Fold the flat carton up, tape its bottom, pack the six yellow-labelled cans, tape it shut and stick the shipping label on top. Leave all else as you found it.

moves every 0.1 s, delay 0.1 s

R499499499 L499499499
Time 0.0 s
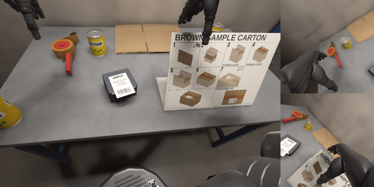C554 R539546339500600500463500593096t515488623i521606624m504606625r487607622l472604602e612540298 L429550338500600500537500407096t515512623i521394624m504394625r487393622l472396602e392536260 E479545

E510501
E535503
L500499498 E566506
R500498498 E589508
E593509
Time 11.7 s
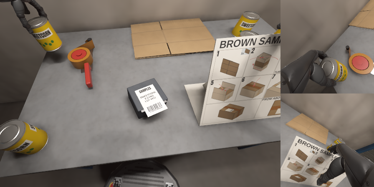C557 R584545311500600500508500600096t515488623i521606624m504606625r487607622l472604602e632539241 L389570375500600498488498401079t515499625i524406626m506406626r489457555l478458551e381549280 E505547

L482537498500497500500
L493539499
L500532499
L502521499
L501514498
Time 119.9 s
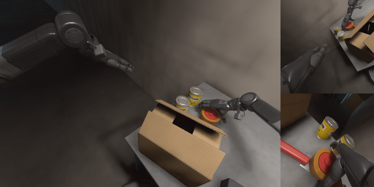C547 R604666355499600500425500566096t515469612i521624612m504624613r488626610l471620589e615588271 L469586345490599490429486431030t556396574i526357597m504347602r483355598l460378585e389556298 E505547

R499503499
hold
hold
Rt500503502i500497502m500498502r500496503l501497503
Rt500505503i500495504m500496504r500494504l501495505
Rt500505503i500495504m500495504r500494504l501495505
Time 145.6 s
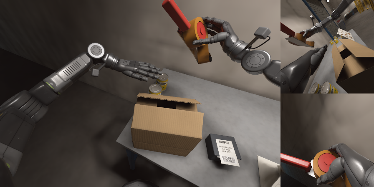C547 R557552378413517547536457583096t515488623i520605624m503604626r488602623l473597606e626562266 L496601355543590495410543510028t555396575i526360601m504346602r482355597l460377585e407583304 E505547

R523522494493497484500
R534536492490498478500
R540543491487500475500
R539547490486502476500
R539548491485505478500
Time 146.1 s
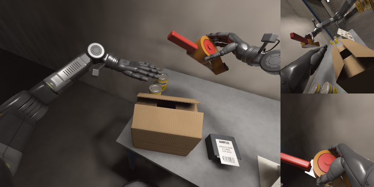C547 R571569375422549539521461590096t515488623i520605624m503604626r488602623l473597606e627569262 L496601355543590495410543510028t555396575i526360601m504346602r482355597l460377585e406583304 E505547

R539549491485506480500t498517501i500481504r501495501
R538549490485508481500
R538550489485509482500
R537551489486510483500t497516501
R535552489487510485500
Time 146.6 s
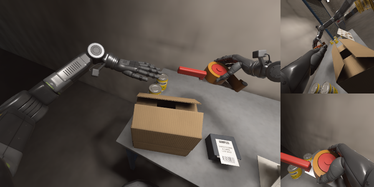C547 R593599370451582530523480595096t516490623i521606624m504605626r488602623l473597606e630566256 L496601355543590495410543510029t555396575i526359601m504346602r482355597l460377585e406583304 E505547

R533553489488510486500e500501499
R530554489489510488500
R525554491491508489500
R518556492492506492500
R511556495495504495500
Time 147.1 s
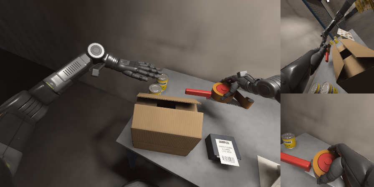C547 R608627366472594520534491593096t516490623i521606624m504605626r488602623l473597606e629569257 L496601355543590495410543510029t555396575i526359601m504346602r482355597l460377585e406583304 E505547

R506555497498502497500
R501556498
R500551499
R499533499e492512509 Li500501500
R499511499500501500500e496505507 Li500497496
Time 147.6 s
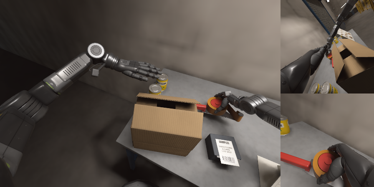C547 R610652365474595518536492593096t516490623i521606624m504605626r488602623l473597606e625578260 L496601355543590495410543510029t555396575i526359601m504346602r482355597l460377585e406583304 E505547

Re500498502
hold
hold
hold
R499498499500500499500
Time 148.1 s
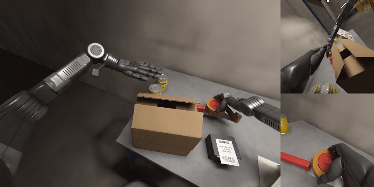C547 R610654365474595518536492593096t516490623i521606624m504605626r488602623l473597606e624579262 L496601355543590495410543510029t555396575i526359601m504346602r482355597l460377585e406583304 E505547

R499500499 Li500501500
R499510499 Li501497496
R499521499
R499523498
R498518499
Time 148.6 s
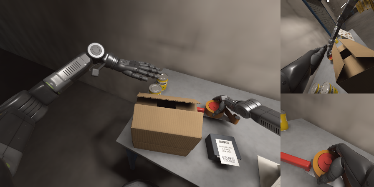C547 R610661365475595518536492593096t516490623i521606624m504605626r488602623l473597606e622583263 L496601355543590495410543510029t555396575i527359601m504346602r482355597l460377585e406583304 E505547

R499511499 Li500501500
R498510499 Li500497496
R500505498
hold
R499499499
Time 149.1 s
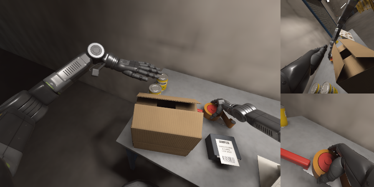C547 R611666365475595518536492593096t516490623i520607624m504605626r488602623l473597606e620585264 L496601355543590495410543510029t555396575i526359600m504346602r482355597l460377585e406583304 E505547

hold
Li500501500
R498499499t497507501i499489503m500490501r501497501l500501500 Li500497496
Rt500499500i500499500m500499500r500501500l500501500
Ri500501500m500501500
Rt500499500i500501499m500501499r500502500l500501499
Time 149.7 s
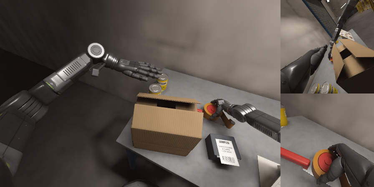C547 R610666365475595518536492593096t516488623i520608623m504607626r488603623l473598606e620585264 L496601355543590495410543510029t555396575i526359601m504346602r482355597l460377585e406583304 E505547

Rt500499500i500502498m500502498r500502499l500502499 Li500501500
Ri500503498m500503498r500503499l500504498 Li501498497
Rt500493497i500509495m500509495r500508496l499512493 Li500501500
Rt499485492i501513492m500513492r500511493l499517489 Li501495494
Rt502486491i501511492m500512492r500514491
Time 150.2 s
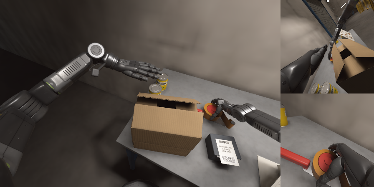C547 R610666365475595518536492593096t516479620i520616618m504616620r487611619l473605602e620585265 L496601355543590495410543510027t555396575i526362603m504346602r482355597l460377585e406583304 E505547

Rt499492494i501505496m500505496l500509493
Rt502499498i500499500l500505496 Li500497496
R499499499t498501500l499504496 Li500501500
Rt499502500l499503497
Li500497496
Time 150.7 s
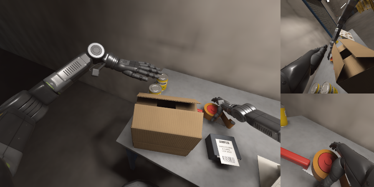C547 R610666365475595518536492593096t516473614i521620615m504621616r487621612l472617592e620585265 L496601355543590495410543510028t555396575i526361603m504346602r482355597l460377585e406583304 E505547

hold
hold
hold
hold
R499493499500499499500
R499484499499497498500
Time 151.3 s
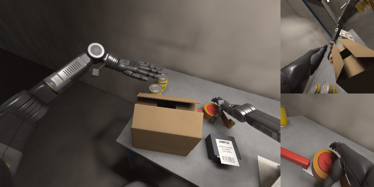C547 R610666365475595518536492593096t515474615i521620615m504621616r487621612l471617592e620585265 L496601355543590495410543510029t555396575i526359601m504346602r482355597l460377585e406583304 E505547

R499480500498494496500
R498485499496490493500
R497493499495486490500
R498496499495484488500
R498497499495484488500
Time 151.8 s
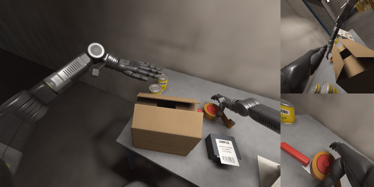C547 R610660365485599509518494598096t515474615i521620615m504621616r487621612l471617592e621580267 L496601355543590495410543510029t555396575i526359601m504346602r482355597l460377585e406583304 E505547

R498497498495484489500
R497497499496484490500
R498498499497483492500 Li500501500
R498498499498481494500 Li501497496
R500498498499481497500
